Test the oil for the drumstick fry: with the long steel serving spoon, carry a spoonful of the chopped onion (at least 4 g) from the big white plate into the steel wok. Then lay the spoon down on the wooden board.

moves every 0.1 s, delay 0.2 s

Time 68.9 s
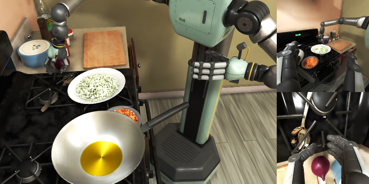C542 R393694507469595495406469489026t500476645i523519646m500519646r477520646e445610576 L559629431413507549550510586126t500576645i523426647m500426647r477426647e672663440

Rm500503501
Rr500502500
hold
Ri500501500
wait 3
R499504500m500499500
R497510500t500504499i500498500m500497499r500498500e499501492
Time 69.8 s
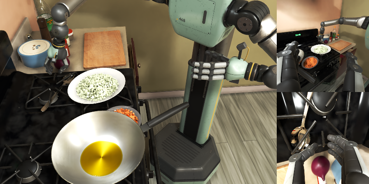C542 R393694507469595495406469489025t500478645i523521646m500521647r477521646e445610576 L559629431413507549550510586126t500576645i523426647m500426647r477426647e672663440

R496513499t500501500i500499500m500499499r500499500
R495512498500499500500t500503500m500498500r500499500
R496512499t500507498i500496499m500496499r500496499
R497510500500500500500t500501500i500499500m500501500r500499500
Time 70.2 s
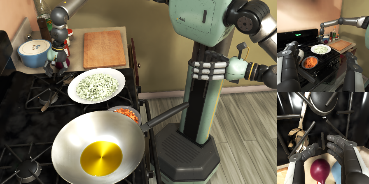C542 R392698507470595496405469489022t500479644i523520646m500519646r477520646e445610574 L559629431413507549550510586126t500576645i523426647m500426647r477426647e672663440

R499505501t500499500m500501500
R500501500
Rt500498501
Rt500502501i500498500m500498500r500497500
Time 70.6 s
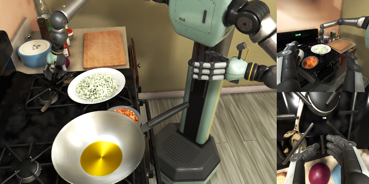C542 R390702506470595496405470489020t500481644i523518646m500518646r477518646e445612572 L559629431413507549550510586126t500576645i523426647m500426647r477426647e672663441

Rt500503501i500496501m500496501r500496501
Rt500504500r500496500
Rt500505500i500496500m500496500r500495500
Rt500505500i500494500m500494500r500494500
Rt500505500i500494500m500494500
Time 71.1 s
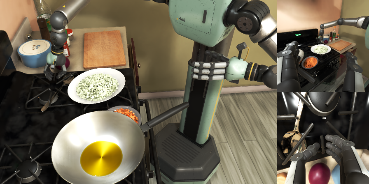C542 R390702506470595496405469489015t500483645i523515647m500516647r477515647e445612572 L559629431413507549550510586126t500576645i523426647m500426647r477426647e672663441

Rt500505500i500495500m500495500r500495500
Rt500505500i500494500m500494500r500494500
Rt500503499i500497499m500497499r500497499
Rt500511495i500493497m500494497r500494497
Rt500518490i500490495m500490495r500490495
